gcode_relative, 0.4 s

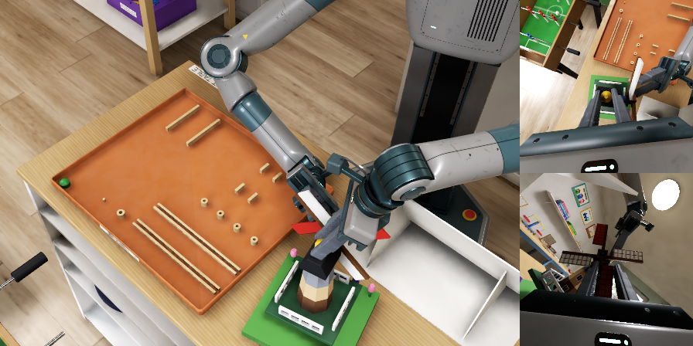R 675 -150 1011, 81 37 46, -6 -73 68, 36. L 769 -123 1077, 5 -40 -91, -99 -13 0, 25. Base. Camera 1408 9 2042, -60 -24 -77, -38 93 1

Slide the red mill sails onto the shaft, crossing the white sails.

T1 G91 G1 X4.6 Y-0.9 Z0.0 A-0.9 B-4.0 C0.4 S26.1
T2 G91 G1 X0.0 Y0.0 Z0.0 A0.0 B0.0 C0.0 S14.4
